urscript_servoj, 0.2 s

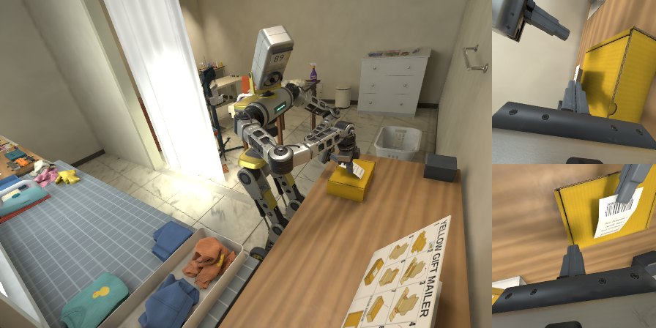R joints 78 32 -79 98 77 -84 65, 476 -78 162, 14 16 -98, -2 99 16, 0. L joints 48 36 -102 125 141 76 8, 411 28 131, 93 -33 -19, -20 0 -98, 0. Torso joints 419. Base. Camera 677 -975 773, -56 64 -52, 80 58 -15
servoj([1.3606, 0.5515, -1.3834, 1.7121, 1.3462, -1.4658, 1.1311]) # right
rq_move(255) # right
servoj([0.8450, 0.6250, -1.7716, 2.1868, 2.4634, 1.3240, 0.1478]) # left
rq_move(255) # left
set_torso([0.419])
set_base([0.000, 0.000, 0.0000])

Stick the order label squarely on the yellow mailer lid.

servoj([1.4066, 0.2867, -1.4306, 1.4963, 1.3031, -1.5375, 1.1795]) # right
rq_move(254) # right
servoj([0.8280, 0.6156, -1.8072, 2.1405, 2.4156, 1.3169, 0.1942]) # left
set_base([0.000, 0.000, 0.0001])
